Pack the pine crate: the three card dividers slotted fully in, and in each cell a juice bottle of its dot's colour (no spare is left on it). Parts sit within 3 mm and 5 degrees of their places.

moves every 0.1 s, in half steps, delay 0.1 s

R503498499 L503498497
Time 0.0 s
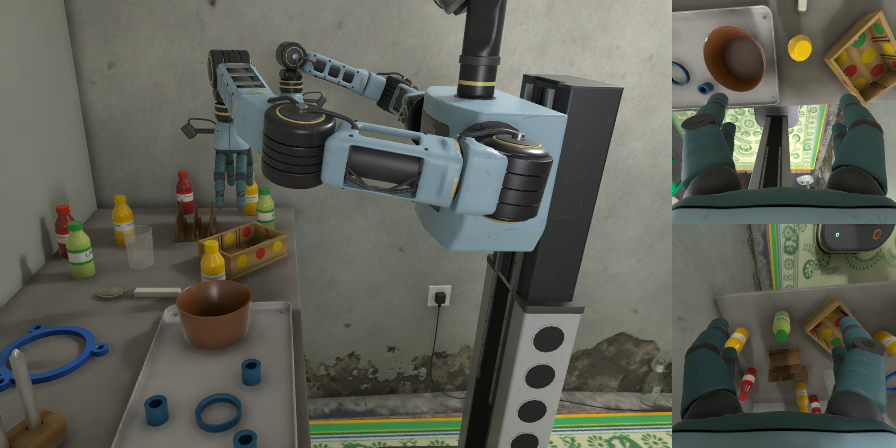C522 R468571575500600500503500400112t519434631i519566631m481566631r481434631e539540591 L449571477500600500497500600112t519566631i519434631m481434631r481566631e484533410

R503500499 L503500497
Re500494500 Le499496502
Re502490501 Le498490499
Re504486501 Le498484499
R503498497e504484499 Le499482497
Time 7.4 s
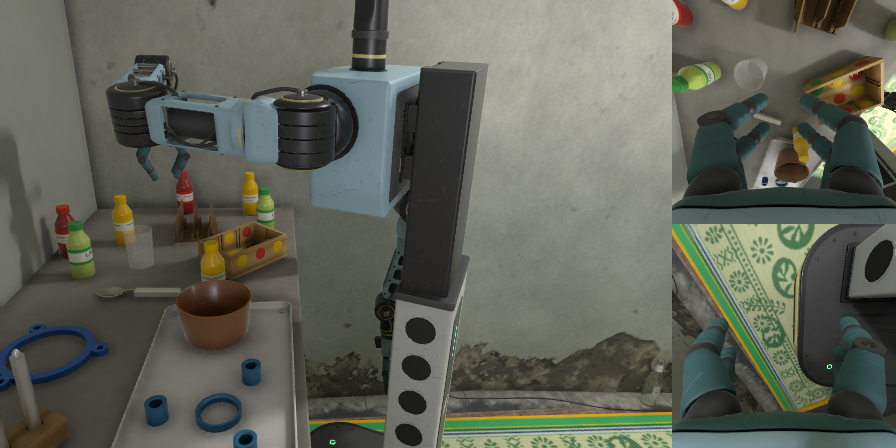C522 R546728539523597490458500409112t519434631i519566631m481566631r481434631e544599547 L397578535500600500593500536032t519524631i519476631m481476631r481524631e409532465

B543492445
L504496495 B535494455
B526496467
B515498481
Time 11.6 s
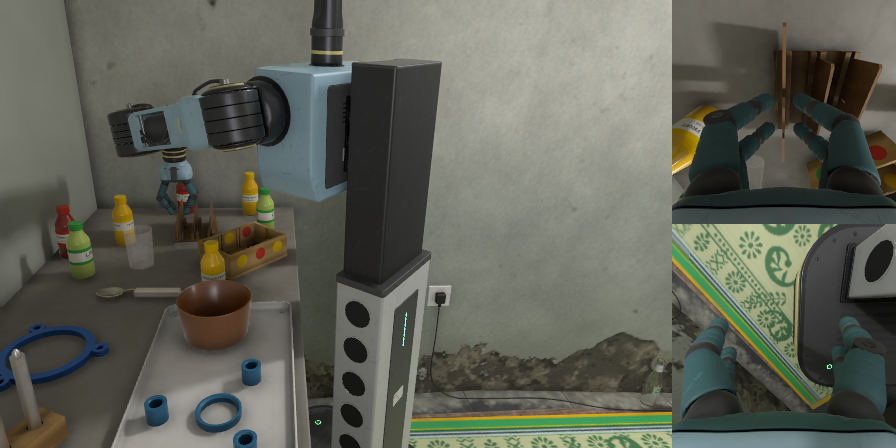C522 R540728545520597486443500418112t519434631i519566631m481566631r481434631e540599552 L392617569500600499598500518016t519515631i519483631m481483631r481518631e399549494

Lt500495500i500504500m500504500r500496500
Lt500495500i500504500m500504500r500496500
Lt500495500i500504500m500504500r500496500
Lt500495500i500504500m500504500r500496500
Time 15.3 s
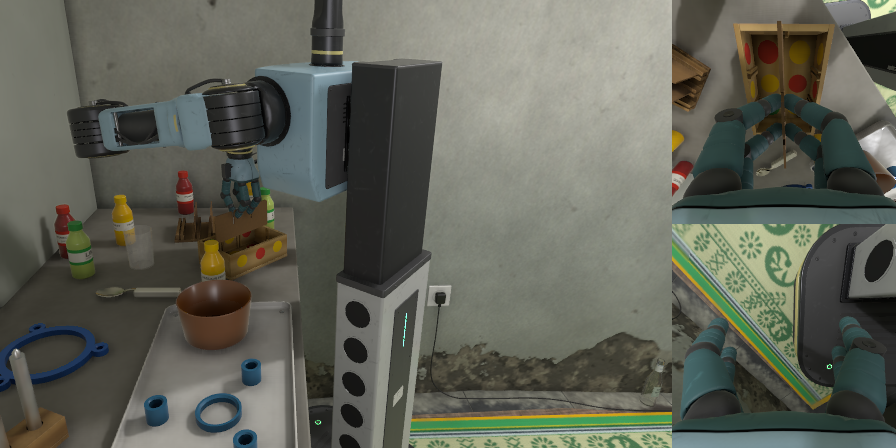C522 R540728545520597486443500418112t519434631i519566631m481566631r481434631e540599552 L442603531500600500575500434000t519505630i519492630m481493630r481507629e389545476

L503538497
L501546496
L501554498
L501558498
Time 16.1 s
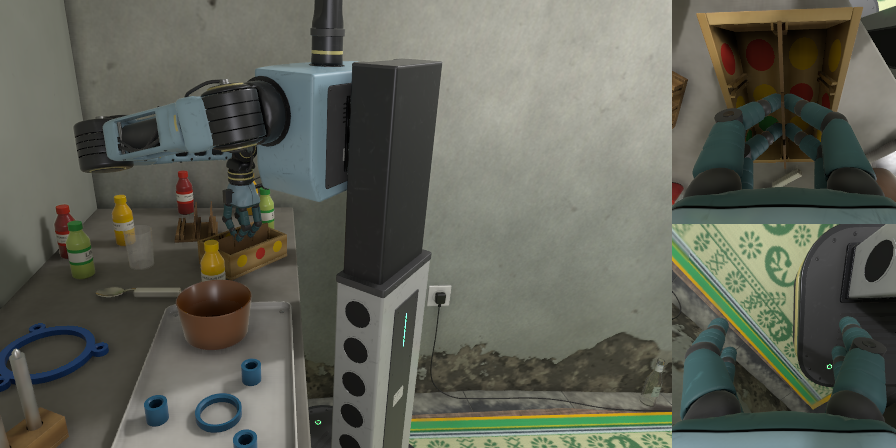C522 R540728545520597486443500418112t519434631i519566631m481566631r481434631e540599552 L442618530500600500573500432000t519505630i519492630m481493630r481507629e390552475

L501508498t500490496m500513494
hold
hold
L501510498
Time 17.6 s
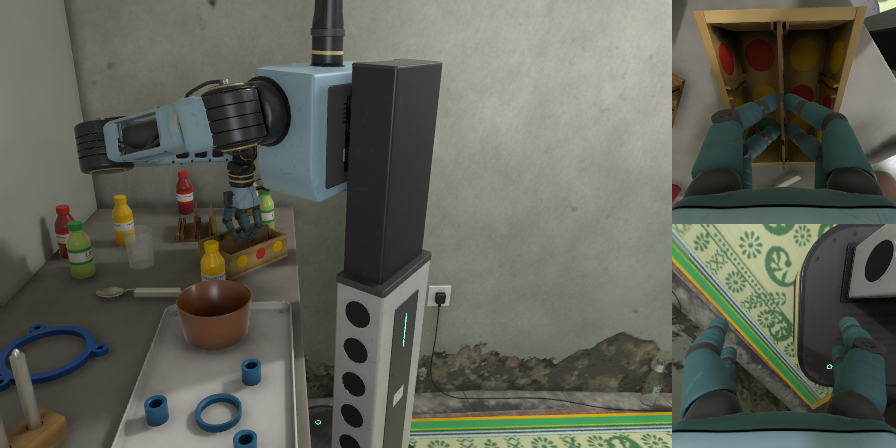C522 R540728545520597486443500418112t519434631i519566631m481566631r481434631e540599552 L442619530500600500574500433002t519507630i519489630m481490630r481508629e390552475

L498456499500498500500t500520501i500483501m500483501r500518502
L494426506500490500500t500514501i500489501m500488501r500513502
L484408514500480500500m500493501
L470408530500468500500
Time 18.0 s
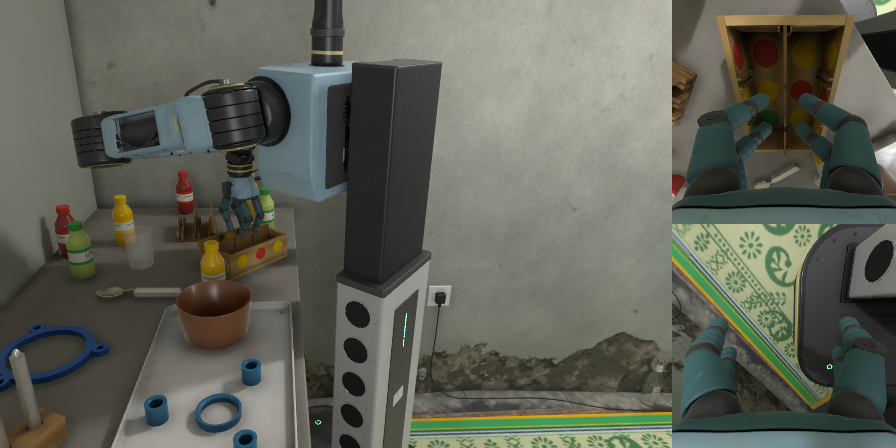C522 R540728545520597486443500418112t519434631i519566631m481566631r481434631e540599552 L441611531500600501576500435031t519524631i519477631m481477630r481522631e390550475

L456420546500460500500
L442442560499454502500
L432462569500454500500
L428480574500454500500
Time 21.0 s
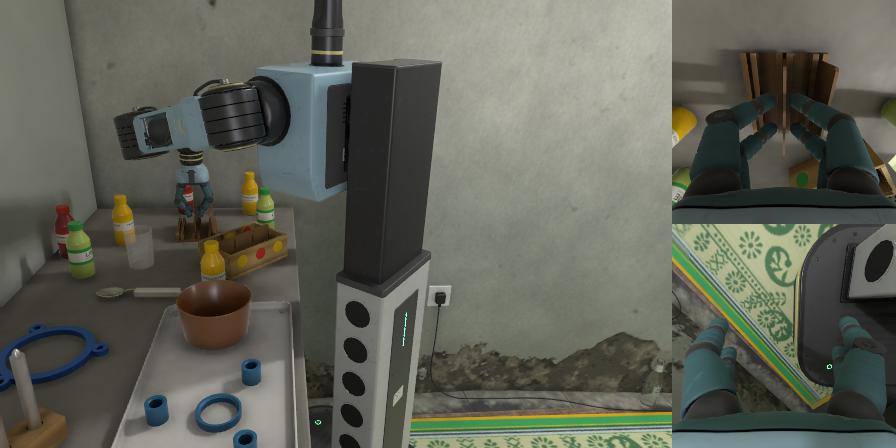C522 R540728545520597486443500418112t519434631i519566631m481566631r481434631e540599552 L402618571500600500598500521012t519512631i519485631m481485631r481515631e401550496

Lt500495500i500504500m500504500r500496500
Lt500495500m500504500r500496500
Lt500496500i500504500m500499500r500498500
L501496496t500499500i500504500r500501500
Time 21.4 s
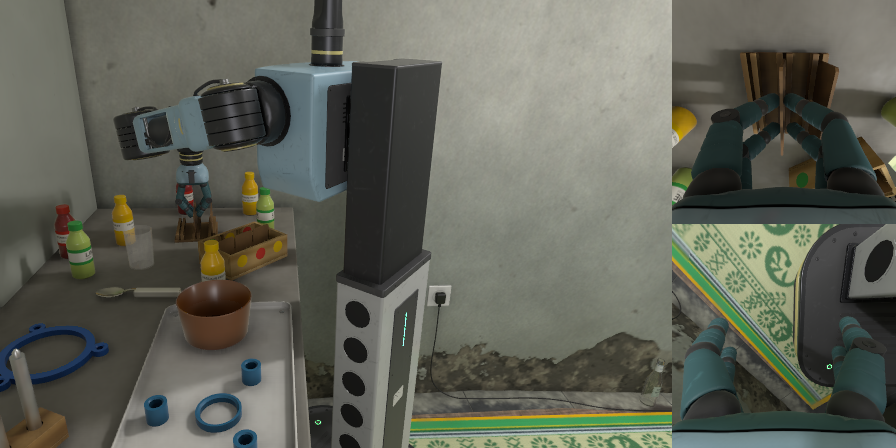C522 R540728545520597486443500418112t519434631i519566631m481566631r481434631e540599552 L402618571500600500598500521001t519506631i519489631m481489631r481510631e401550496

L501478496t500499500i500501500m500502500r500499500
L503456497t500494497i500507497m500510497r500492497
L509426488t500489494i500514493m500517493r500485493
L520408473500496500500t500487493i500518491m500518491r500482491
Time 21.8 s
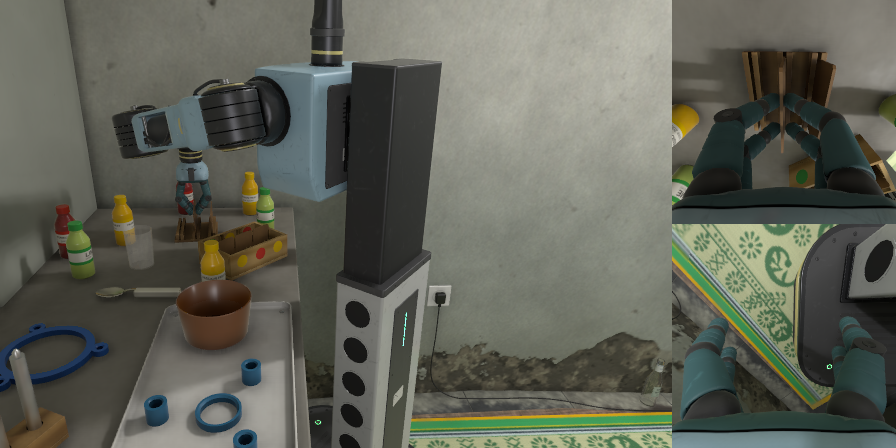C522 R540728545520597486443500418112t519434631i519566631m481566631r481434631e540599552 L402614571500600500598500520000t519505631i519490631m481492630r481507630e399548495

L537408450500488500500i500518491r500484492
L554420428500476500500m500515492
L564440411498464499500r500485492
L571456403498458499500
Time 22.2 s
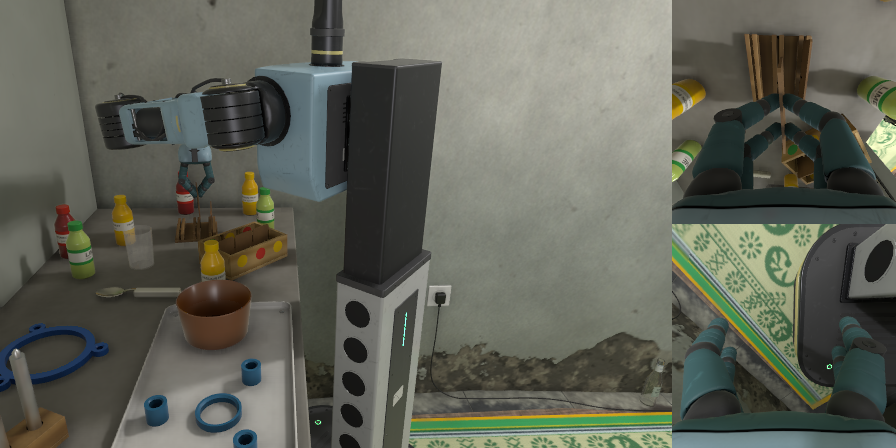C522 R540728545520597486443500418112t519434631i519566631m481566631r481434631e540599552 L407601565499600501597500526000t519504630i519491630m481493630r481506630e394543489

L575470399499456497500
L577480398499454497500e480510444
L578488396497454497500
L577496398496454499500
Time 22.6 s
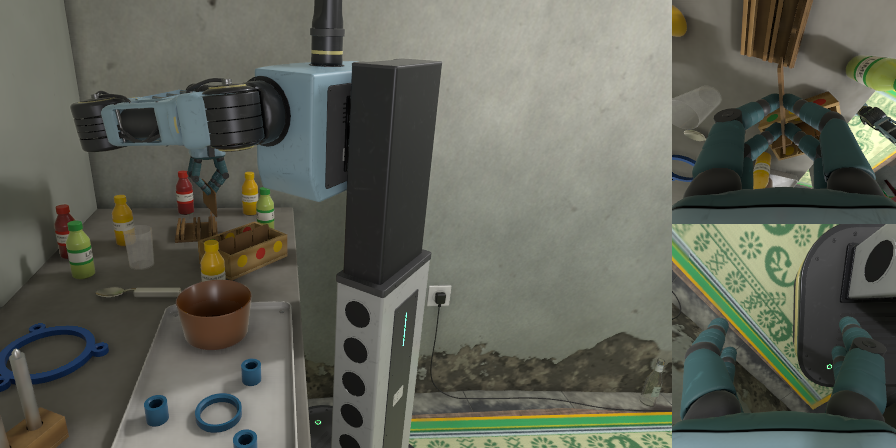C522 R540728545520597486443500418112t519434631i519566631m481566631r481434631e540599552 L419595549499600502587500549000t519504630i519491630m481493630r481506630e389542478

L575504399496454499500
L571514404498458499500
L558524423499468497500
L541528445499480497500
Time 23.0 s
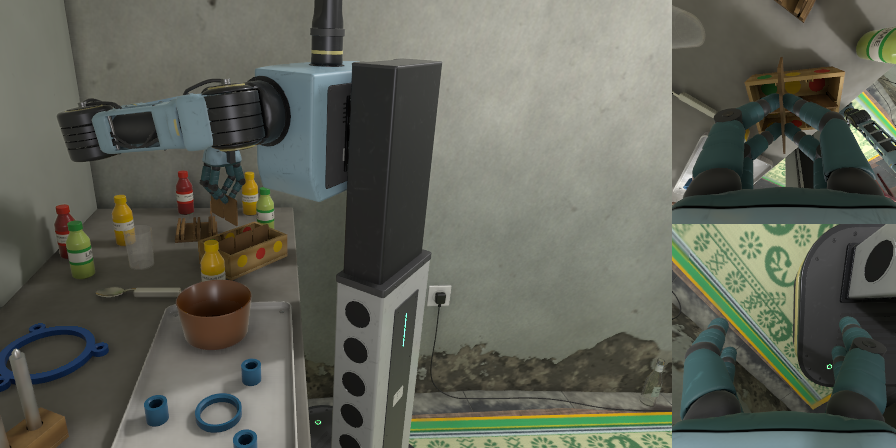C522 R540728545520597486443500418112t519434631i519566631m481566631r481434631e540599552 L432595532499600501571500570000t519504630i519491630m481493630r481506630e387545470

L524524470
hold
L506504496
hold
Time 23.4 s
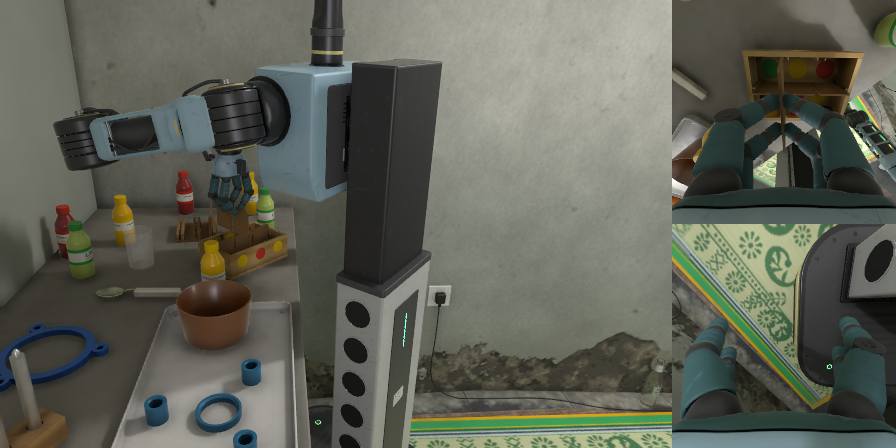C522 R540728545520597486443500418112t519434631i519566631m481566631r481434631e540599552 L437599525500600501565500576000t519504630i519491630m481493630r481506630e387548467

hold
hold
hold
L502510501494508498500
L502520501491512497500
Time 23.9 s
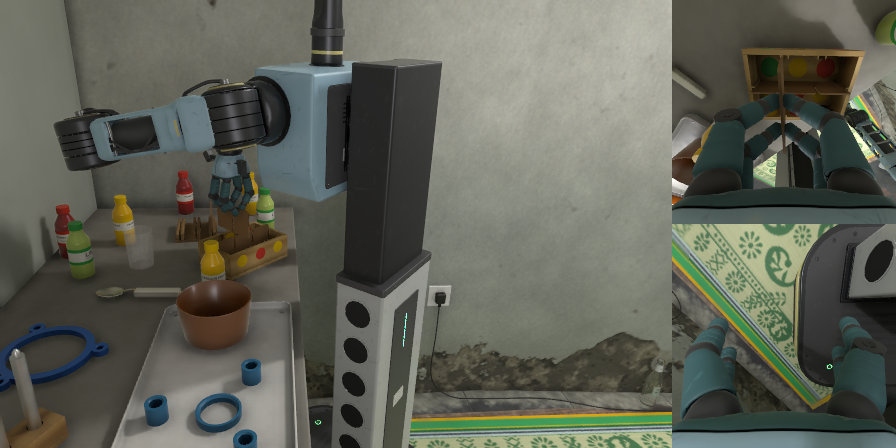C522 R540728545520597486443500418112t519434631i519566631m481566631r481434631e540599552 L437599525500600500566500576000t519504630i519491630m481493630r481506630e387548468

L502530501491512497500
L502532501
L502532501
L503530499
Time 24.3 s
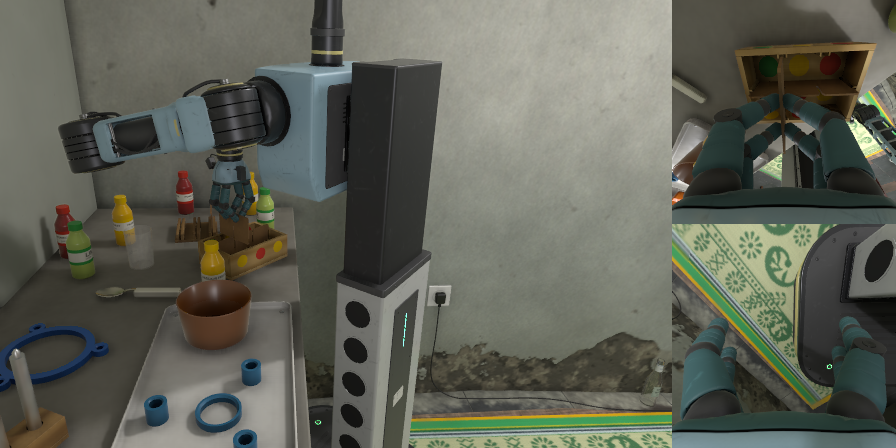C522 R540728545520597486443500418112t519434631i519566631m481566631r481434631e540599552 L437604526502600495569502572000t519504630i519491630m481493630r481506630e388550469

L501522496
hold
Li500518490
hold
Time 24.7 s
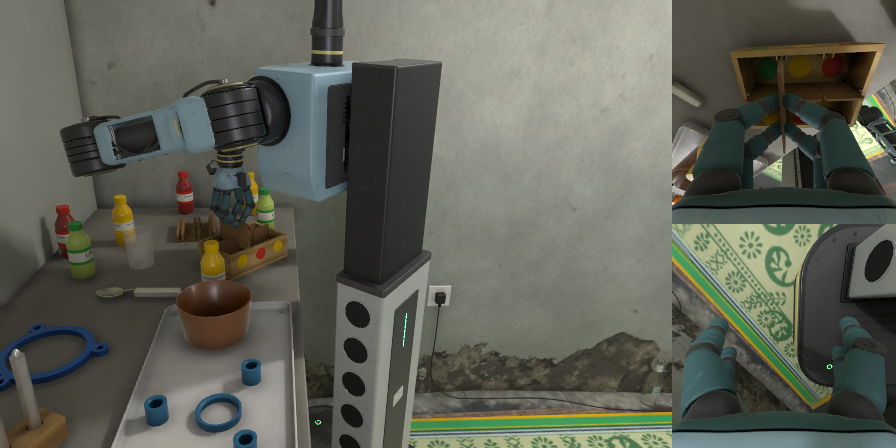C522 R540728545520597486443500418112t519434631i519566631m481566631r481434631e540599552 L438607526502600495570502572000t519504630i519491630m481493630r481506630e388551469

hold
L501524498
L501546498
L501562498
L501562498
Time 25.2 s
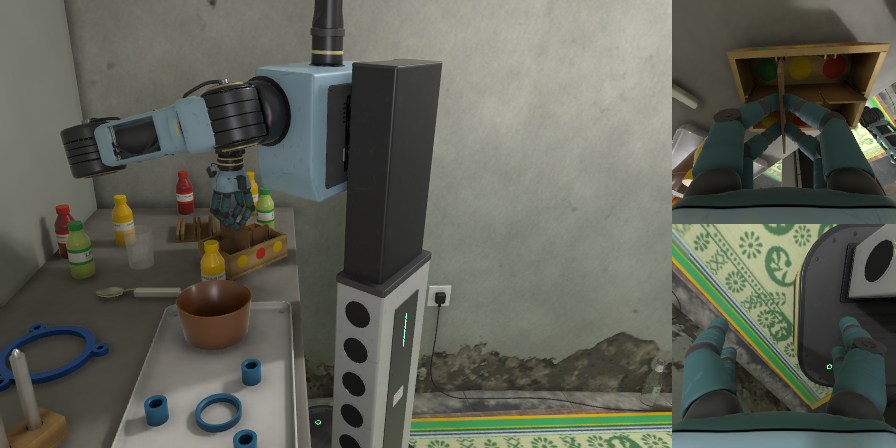C522 R540728545520597486443500418112t519434631i519566631m481566631r481434631e540599552 L438610526502600495570502572000t519504630i519491630m481493630r481506630e389552469

L501550498
L501536496
L503520499
hold
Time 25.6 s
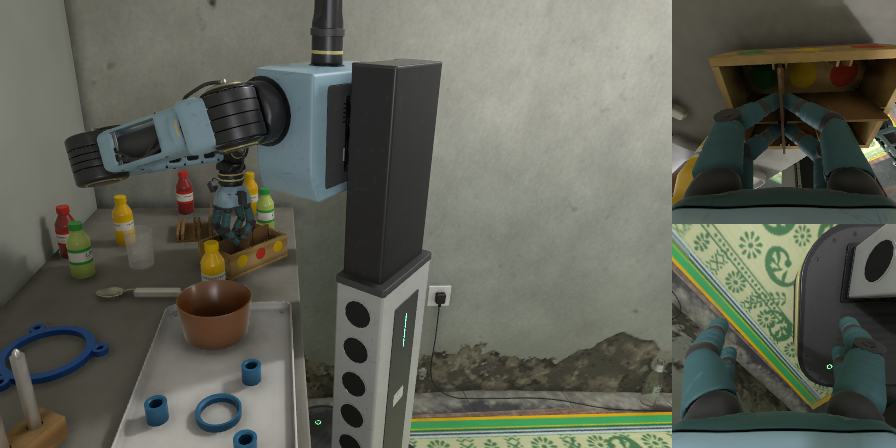C522 R540728545520597486443500418112t519434631i519566631m481566631r481434631e540599552 L437619526502600495570502572000t519504630i519491630m481493630r481506629e390556468

hold
hold
L501510496i500520489m500517492r500484492
L501512496t500488494i500521489m500517491
L501514496i500520489
hold
Li500519490m500518490r500483490
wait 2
L501506498500502500500t500494497i500510496m500510496r500491496
L501500498t500501500i500501500m500500501r500500501
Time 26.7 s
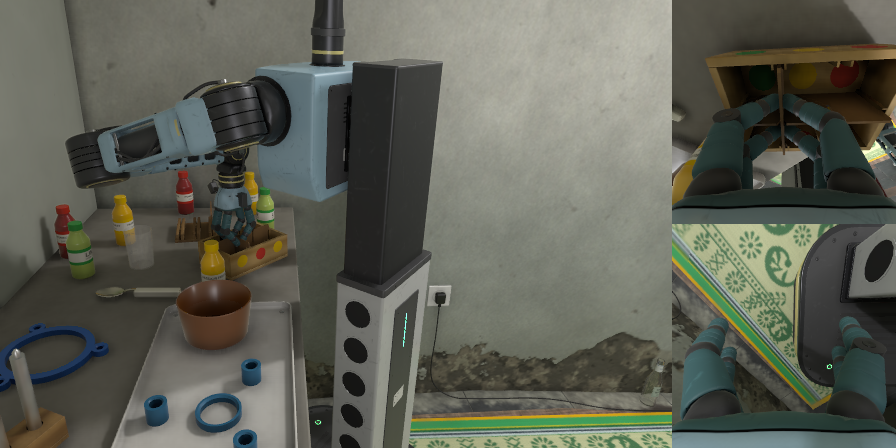C522 R540728545520597486443500418112t519434631i519566631m481566631r481434631e540599552 L438619526502600496570502572000t519504630i519491630m481493629r481506629e390556468

Lt500502500i500498500m500498500r500502500
L501498498t500504500i500496500m500496500r500504500
L501482498t500513500i500489500m500489500r500511500
L501460498t500519501i500483501m500483501r500519501
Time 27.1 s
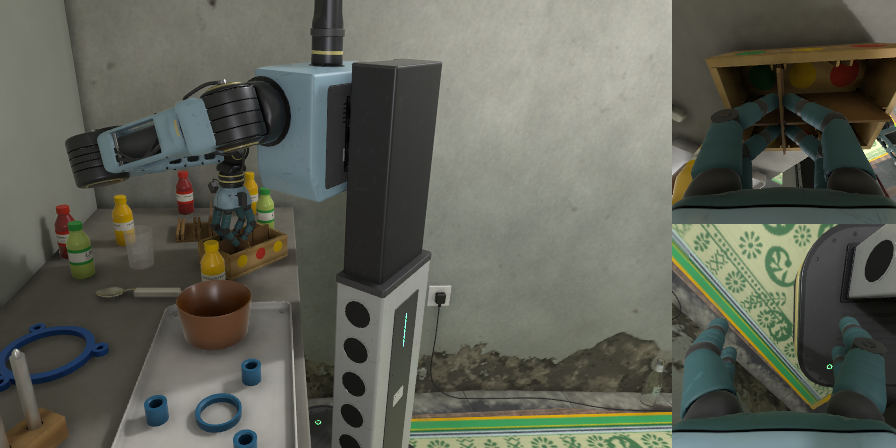C522 R540728545520597486443500418112t519434631i519566631m481566631r481434631e540599552 L438619526502600496570502571002t519506630i519488630m481490630r481508629e390556468

L500428500t500515501i500489501m500488501r500514501
L497410508500504500500i500495501r500508501
L481416534500514500500t500502500
L465436566502524501500i500501500
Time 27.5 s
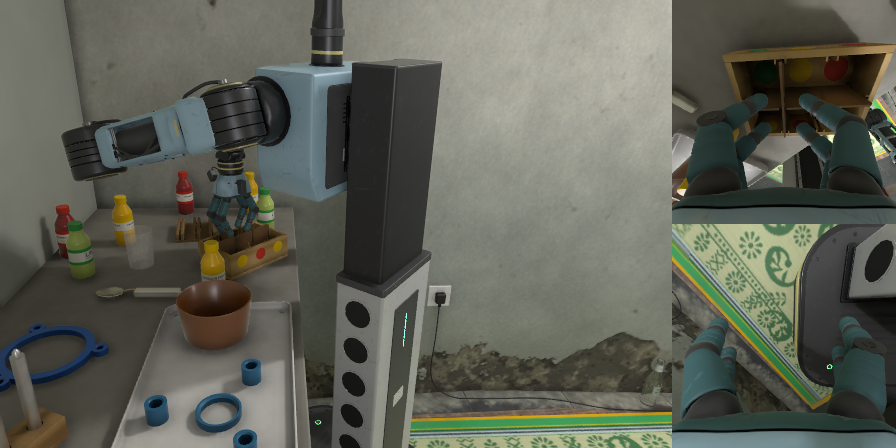C522 R540728545520597486443500418112t519434631i519566631m481566631r481434631e540599552 L437609526502600496570502571032t519524631i519475631m481477631r481523630e389552469

L451462593502534501500
L445480604504540501500
L444494607504542501500
L444502607504542501500
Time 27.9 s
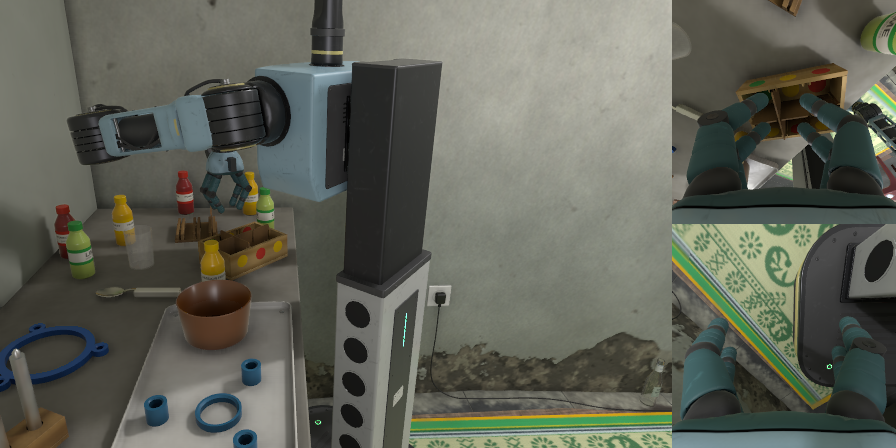C522 R540728545520597486443500418112t519434631i519566631m481566631r481434631e540599552 L430601539501600496581501558032t519524631i519476631m481476631r481524631e389547477

L444510607506542502500
L444516607506544500500
L446526602506542500500
L450532592506538502500
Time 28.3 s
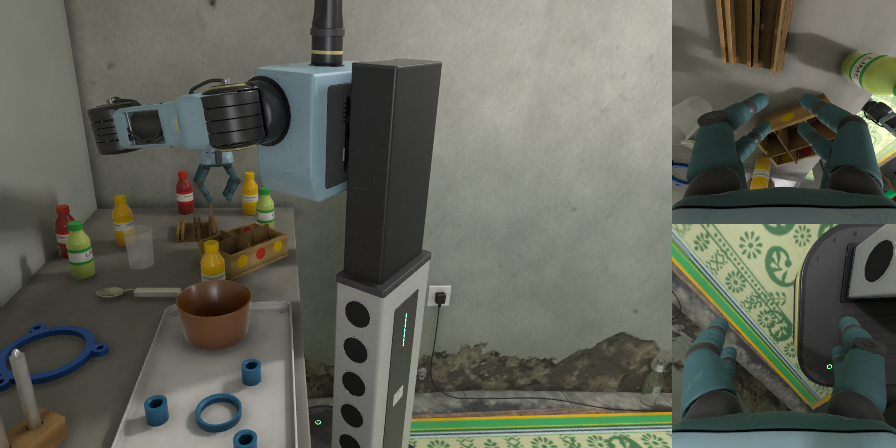C522 R540728545520597486443500418112t519434631i519566631m481566631r481434631e540599552 L421602558501600497593500536032t519524631i519476631m481476631r481524631e394545487

L461538571506528502500
L474536548
L485526524504508501500
L493514508
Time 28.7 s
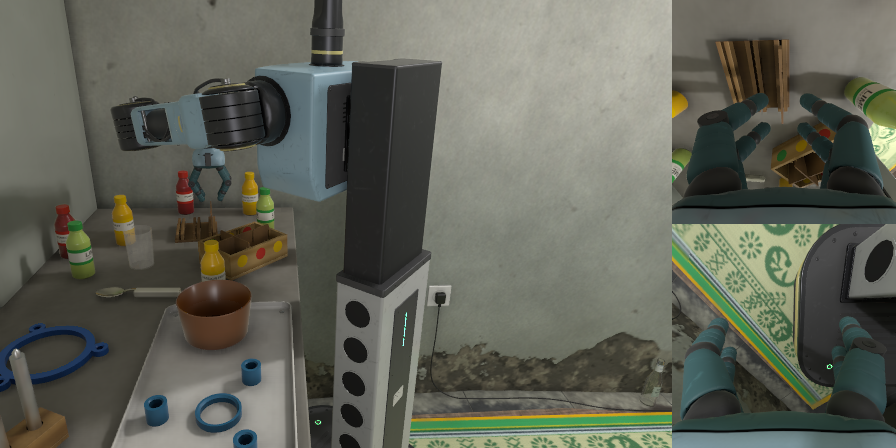C522 R540728545520597486443500418112t519434631i519566631m481566631r481434631e540599552 L413608572501600499598500518032t519524631i519476631m481476631r481524631e401547497

hold
hold
hold
hold
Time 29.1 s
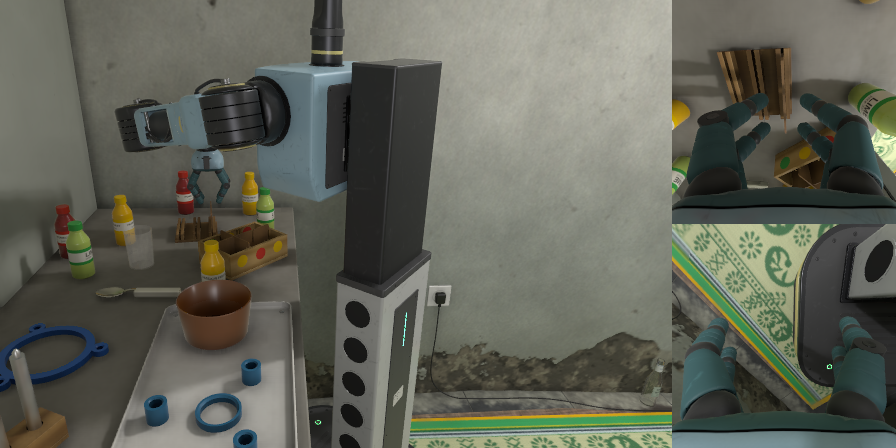C522 R540728545520597486443500418112t519434631i519566631m481566631r481434631e540599552 L413609573500600500598500517032t519524631i519476631m481476631r481524631e401547497

hold
L502516501500498500500t500495500i500505500m500505500r500495500
L503532503
L503544503500496500500t500495500i500505500
L501544503t500495500i500505500m500504500r500496500
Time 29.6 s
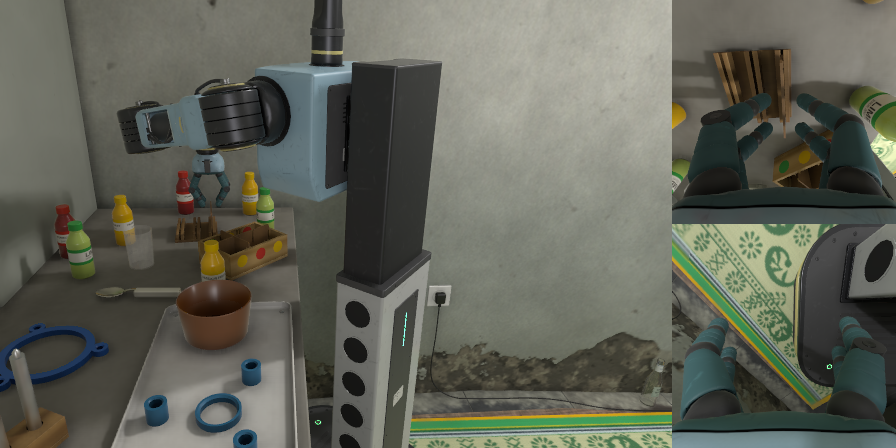C522 R540728545520597486443500418112t519434631i519566631m481566631r481434631e540599552 L413612573500600500598500518024t519520631i519480631m481480631r481520631e402548498

L500534500t500495500i500505500m500504500r500496500
L501522498t500495500i500505500m500504500r500496500
L501510496t500495500i500505500m500504500r500496500
Lt500495500i500505500m500504500r500496500
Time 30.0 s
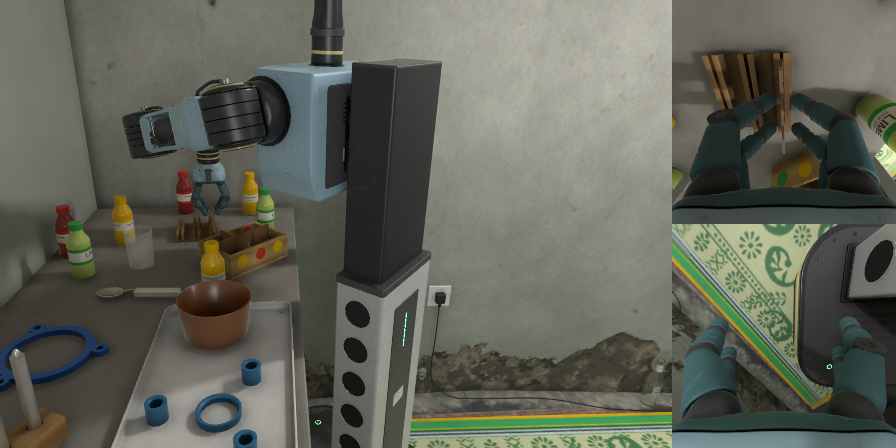C522 R540728545520597486443500418112t519434631i519566631m481566631r481434631e540599552 L413618574500600500598500519013t519514631i519485631m481484631r481516631e403551499

Lt500495500i500505500m500504500r500496500
Lt500495500i500505500m500504500r500496500
Lt500495500i500505500m500504500r500496500
Lt500495500i500505500m500504500r500496500
